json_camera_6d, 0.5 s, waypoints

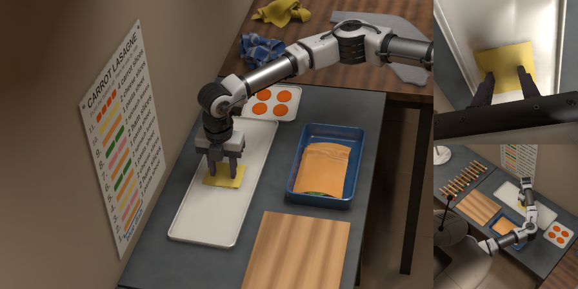R 16 67 1721, 9 75 66, 96 11 -25, 41. Base. Camera 1980, -9 -76 -64
{"arm": {"position": [0.016, 0.067, 1.721], "rotation": [0.262, -0.653, 0.711, 0.961, 0.111, -0.253], "gripper": 0.041}, "base": [0.000, 0.000, 0.000]}

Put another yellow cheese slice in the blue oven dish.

{"arm": {"position": [0.016, 0.070, 1.723], "rotation": [0.267, -0.650, 0.711, 0.960, 0.115, -0.255], "gripper": 0.031}, "base": [0.000, 0.000, 0.000]}
